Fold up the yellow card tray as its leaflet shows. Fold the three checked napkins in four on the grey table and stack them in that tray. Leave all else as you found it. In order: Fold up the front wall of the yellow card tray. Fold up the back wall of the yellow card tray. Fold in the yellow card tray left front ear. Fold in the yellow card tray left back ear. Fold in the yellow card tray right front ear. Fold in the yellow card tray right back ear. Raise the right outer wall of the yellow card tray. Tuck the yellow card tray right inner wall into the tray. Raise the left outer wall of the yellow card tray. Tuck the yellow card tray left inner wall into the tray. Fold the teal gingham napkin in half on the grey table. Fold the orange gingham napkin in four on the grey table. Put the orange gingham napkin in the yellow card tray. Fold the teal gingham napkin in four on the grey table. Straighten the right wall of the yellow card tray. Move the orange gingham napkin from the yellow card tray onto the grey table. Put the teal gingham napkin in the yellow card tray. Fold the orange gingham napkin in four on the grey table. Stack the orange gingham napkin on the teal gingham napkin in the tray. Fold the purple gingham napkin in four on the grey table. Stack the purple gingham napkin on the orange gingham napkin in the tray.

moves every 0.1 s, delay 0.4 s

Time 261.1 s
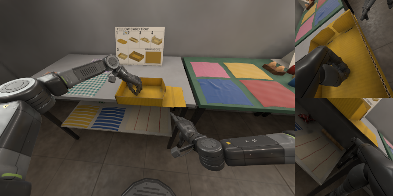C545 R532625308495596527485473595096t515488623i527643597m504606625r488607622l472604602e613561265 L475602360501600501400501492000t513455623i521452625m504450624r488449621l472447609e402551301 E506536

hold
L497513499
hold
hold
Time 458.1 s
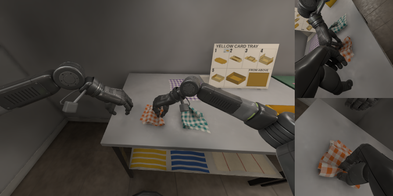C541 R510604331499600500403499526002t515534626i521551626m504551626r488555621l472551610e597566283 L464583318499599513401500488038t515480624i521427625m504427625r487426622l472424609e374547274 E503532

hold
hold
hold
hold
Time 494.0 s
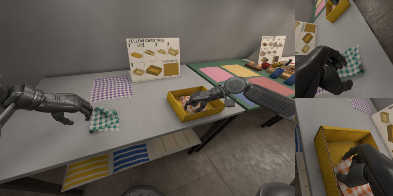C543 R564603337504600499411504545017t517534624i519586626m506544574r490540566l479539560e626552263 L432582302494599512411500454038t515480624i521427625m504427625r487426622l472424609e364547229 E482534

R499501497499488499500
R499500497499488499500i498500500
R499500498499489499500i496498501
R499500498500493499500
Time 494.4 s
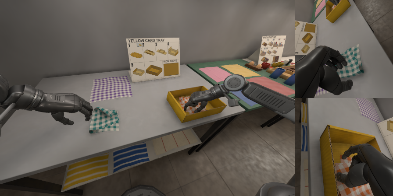C543 R564603336504600499405504531018t517534624i524589625m506544574r490540566l479539560e625553265 L432582302494599512411500454038t515480624i521427625m504427625r487426622l472424609e364547229 E482534

hold
Ri499496501
Ri499495502
Ri499493502
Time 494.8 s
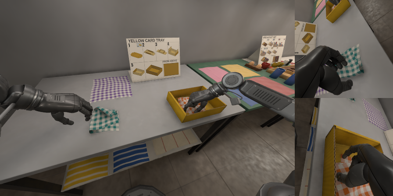C543 R563603335505600499402505518019t517534624i523590624m506544574r490540566l479539560e624554268 L432582302494599512411500454038t515480624i521427625m504427625r487426622l472424609e364547229 E482534

R501502499500500500500i499492502
R501503499500500502500i500492500
R502503499500500502500i501495499
Ri502501499
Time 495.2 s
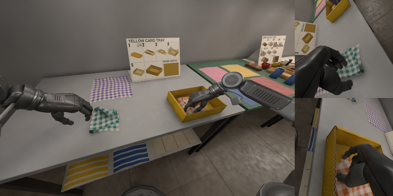C543 R563603335505600499401505515018t517534624i521589626m506544574r490540566l479539560e624554269 L432582302494599512411500454038t515480624i521427625m504427625r487426622l472424609e364547229 E482534

Ri502504498
Ri502506498
Ri501506498
Ri500502500
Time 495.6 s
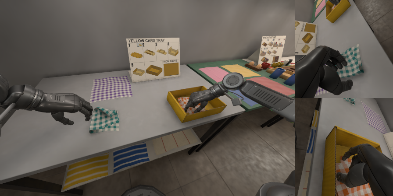C543 R563603335502600500401502515016t517534624i521585626m506544574r490540566l479539560e624554268 L432582302494599512411500454038t515480624i521427625m504427625r487426622l472424609e364547229 E482534

Ri499498501
R500500499i499491501
Ri499489501
Ri500489501
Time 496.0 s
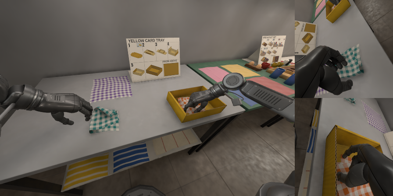C543 R563603335502600500401502515018t517535624i523592624m506544574r490540566l479539560e624554268 L432582302494599512411500454038t515480624i521427625m504427625r487426622l472424609e364547229 E482534

Ri500490501
Ri500490501
Ri500489500
Ri500488499
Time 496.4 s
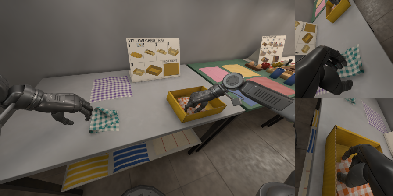C543 R563603335502600500401502515016t517534624i522586625m506544574r490540566l479539560e624554268 L432582302494599512411500454038t515480624i521427625m504427625r487426622l472424609e364547229 E482534

Ri500487498
Ri499487498
Ri499492499
Ri500501500
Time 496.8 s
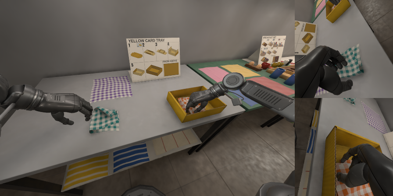C543 R563603335502600500401502515011t517534624i522575626m506544574r490540566l479539560e624554268 L432582302494599512411500454038t515480624i521427625m504427625r487426622l472424609e364547229 E482534

Ri500506501
hold
Ri500504501
hold
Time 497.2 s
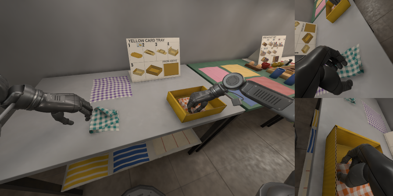C543 R563603335502600500401502515003t517535624i521562624m506544574r490540566l479539560e624554268 L432582302494599512411500454038t515480624i521427625m504427625r487426622l472424609e364547229 E482534

R499498499i500503501
R497495498i500506501
R494491499i500505501
R490487500i500501500
R490483502500501501500i500498500
R492481504500502501500
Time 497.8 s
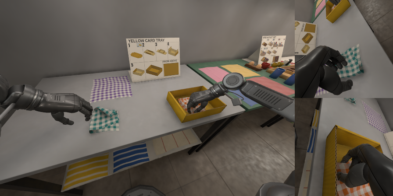C543 R563603335502600500401502515006t517535624i521566625m506544574r490540566l479539560e624554268 L432582302494599512411500454038t515480624i521427625m504427625r487426622l472424609e364547229 E482534

R495479505500503501500
R496482504500503501500
R498489502
hold
